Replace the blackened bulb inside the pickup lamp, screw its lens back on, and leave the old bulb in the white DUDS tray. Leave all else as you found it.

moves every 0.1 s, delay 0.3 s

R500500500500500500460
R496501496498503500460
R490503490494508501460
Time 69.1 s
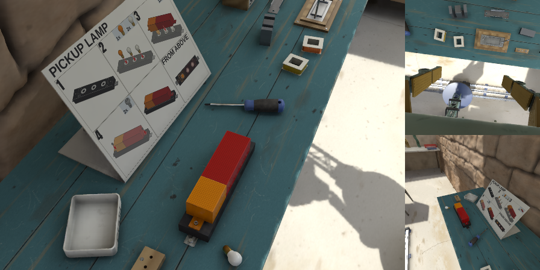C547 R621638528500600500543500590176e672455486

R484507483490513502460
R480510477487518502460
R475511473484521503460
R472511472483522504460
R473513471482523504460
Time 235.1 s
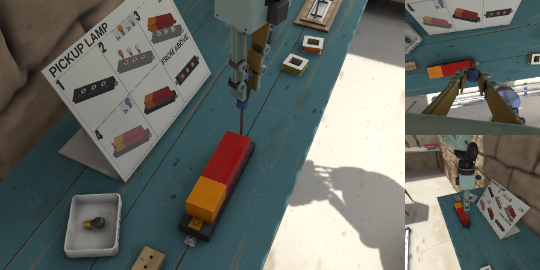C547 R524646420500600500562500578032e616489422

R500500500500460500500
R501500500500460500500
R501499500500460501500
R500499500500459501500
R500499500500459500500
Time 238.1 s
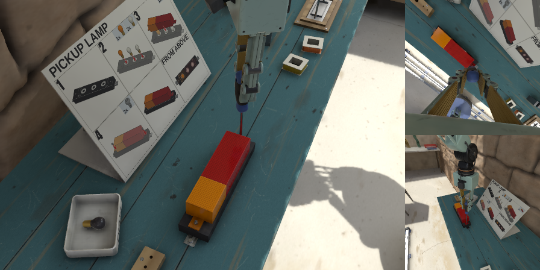C547 R524647420500600500492500600032e616489422

R500502500500541500500
R500502500500542500500
R500502500500542500500
R500502500499541500500
R500502500499541500500
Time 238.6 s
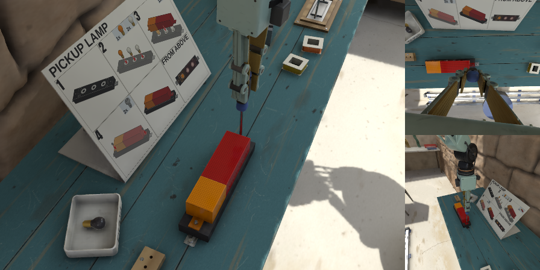C547 R524647420500600500563500578032e616489422

R500502500500541500500
R500502500500541500500
R500502500500541500500
R500502501499541500500
R500502501499540500500
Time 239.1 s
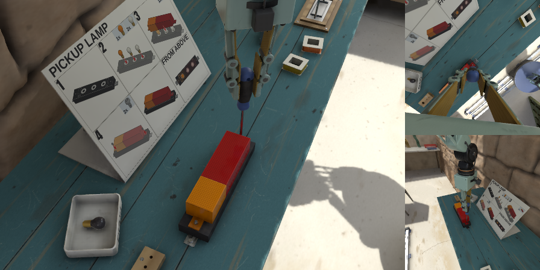C547 R524648421500600500599500512032e616489422

R500502500500540501500
R500502499500541500500
R500502500500541500500
R500502500500541501500
R501502500500540501500
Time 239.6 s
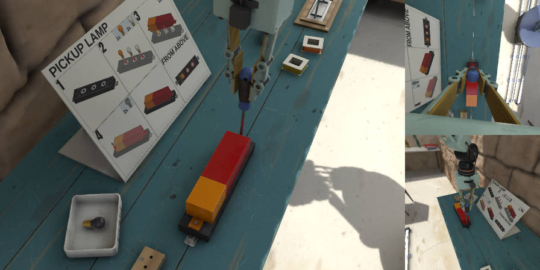C547 R524648421500600500581500441032e616489422

R500502500500529500500
hold
R500502500
hold
R499502500500501500500
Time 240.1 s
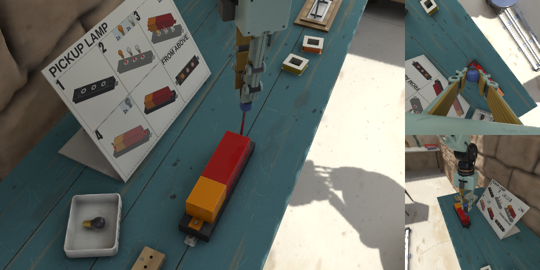C547 R524648421500600500525500403032e616489422

R500500500
R501497500500499501500
R500496500500487500500
R500496500500471500500
R499500500500462500500
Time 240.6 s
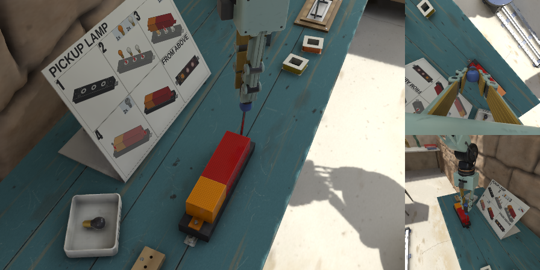C547 R524648421500600500522500402032e616489422

R500500500500460500500
R500499500500460500500
R500500500500460500500
R500500500500460500500
R499500500500459500500
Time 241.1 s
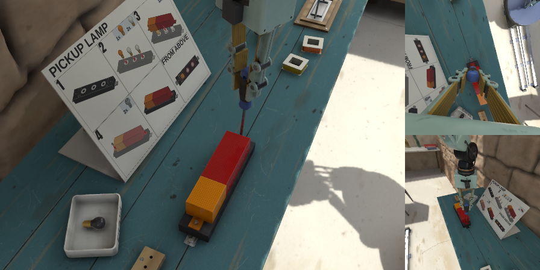C547 R524647421500600500567500426032e617489422

R499499500500459500500
R500499500500460500500
R500500500500460500500
R500500499500460500500
R500500499500460500500
